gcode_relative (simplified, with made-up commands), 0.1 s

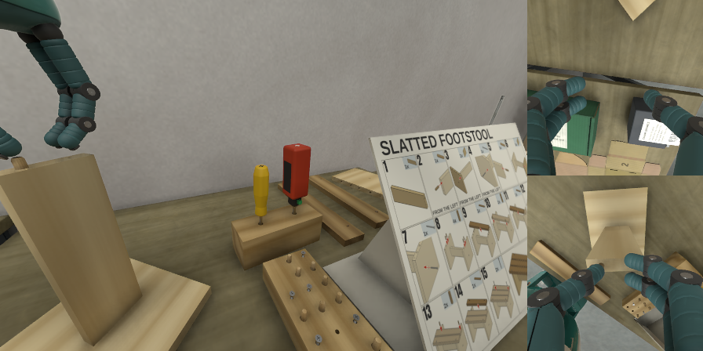R 376 214 1038, -3 0 -100, 94 -33 -3, 21, tips 0 -20 146, 12 18 146, -12 17 147. L 305 436 1022, 8 0 -100, -89 -46 -7, 61, tips 0 40 145, 12 -39 147, -12 -39 147. Base. Head 0 22. Camera 201 0 1069, 93 0 -38, 0 -100 0

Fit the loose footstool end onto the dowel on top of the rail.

T1 G91 G1 X-2.2 Y0.1 Z1.4 A0.2 B0.2 C0.0 S37.7
T1 M100 (thumb) 0.0 -8.4 0.3
T1 M100 (index) 0.0 8.4 0.0
T1 M100 (middle) 0.0 8.8 -0.1
T2 G91 G1 X0.0 Y0.0 Z6.9 A0.0 B0.0 C0.0 S62.0
